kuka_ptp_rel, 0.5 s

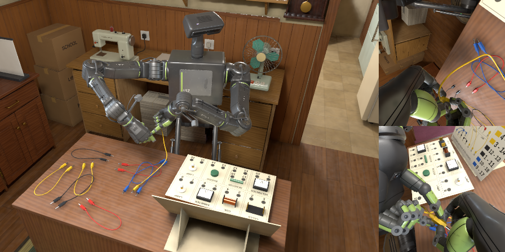R joints 114 57 -119 100 137 -64 1, 398 -184 982, -63 24 -74, 66 66 -35, 1, tips 19 35 106, 19 56 107, 7 45 62, -11 43 56, -22 42 51. L joints 69 2 -56 93 88 -86 -121, 395 -169 1005, 36 -73 -59, 88 4 48, 2, tips 15 -35 124, 16 -60 125, 6 -44 74, -10 -41 66, -21 -39 59. Torso joints 381. Base. Camera 1494 65 1827, -81 -6 -58, -8 100 1

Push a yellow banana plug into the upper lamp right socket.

R: GRIP(0.0)
L: GRIP(0.0)
L: SET_thumb({thumb_x 1.6, thumb_y -16.8, thumb_z -7.0})
L: SET_index({index_x 3.8, index_y 21.1, index_z -8.4})
L: SET_middle({middle_x 0.8, middle_y -0.2, middle_z -5.3})
L: SET_ring({ring_x 0.1, ring_y 0.3, ring_z -5.6})
L: SET_little({little_x 0.8, little_y -1.0, little_z -4.9})
